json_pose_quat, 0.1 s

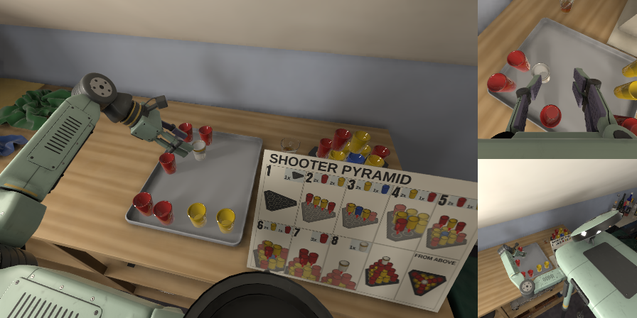R 665 277 130, 31 -56 -77, -87 -49 0, 57. Base. Head 12 48. Camera 233 17 583, 66 14 -74, 21 -98 0
{"arm": {"position": [0.665, 0.277, 0.130], "rotation": [0.171, 0.811, -0.476, 0.293], "gripper": 0.057}, "base": [0.000, 0.000, 0.000], "head": [0.210, 0.836]}

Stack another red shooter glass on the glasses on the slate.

{"arm": {"position": [0.656, 0.318, 0.124]}, "head": [0.209, 0.835]}
